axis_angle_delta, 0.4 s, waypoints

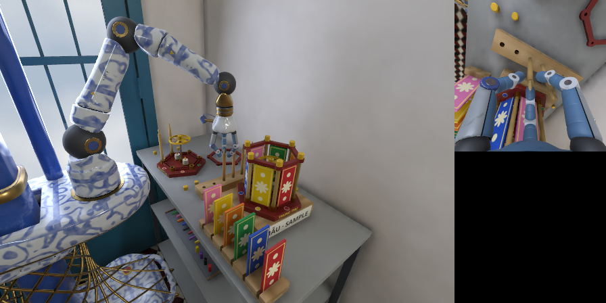R 478 -144 163, 0 0 -100, 100 -7 0, 24, tips 0 -20 147, 17 10 147, -17 10 147. Base. Camera 55 -745 542, 52 72 -46, 81 -58 2

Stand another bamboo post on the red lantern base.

position: 0.0 0.0 -2.7; rotation: 0.19 0.63 0.75 0.2; gripper: 1.2; thumb: 0.0 0.6 0.0; index: -0.5 -0.3 0.0; middle: 0.5 -0.3 0.0
base: 0.0 0.0 0.0
